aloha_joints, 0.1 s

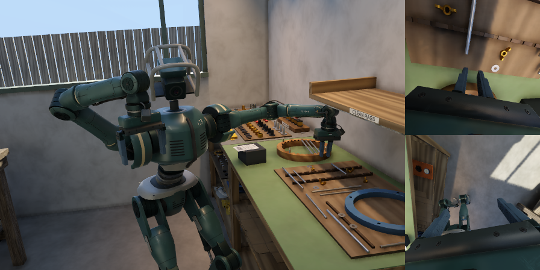R joints -14 133 38 94 -47 101 -152, 383 -322 315, 0 0 -100, 0 -100 0, 110. L joints 103 88 -97 78 -88 99 -42, 359 599 66, -6 -5 -100, -53 -85 7, 22. Torso joints 318. Base. Camera 1203 -693 623, -78 55 -28, 59 80 -7
[1.790, 1.534, -1.700, 1.363, -1.543, 1.728, -0.727, 0.20, -0.249, 2.317, 0.658, 1.641, -0.815, 1.765, -2.647, 1.00, 0.318, 0.000, 0.000, 0.000]

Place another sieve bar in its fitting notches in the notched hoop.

[1.768, 1.446, -1.692, 1.312, -1.538, 1.689, -0.678, 0.20, -0.250, 2.318, 0.658, 1.640, -0.815, 1.765, -2.647, 1.00, 0.318, 0.000, 0.000, 0.000]
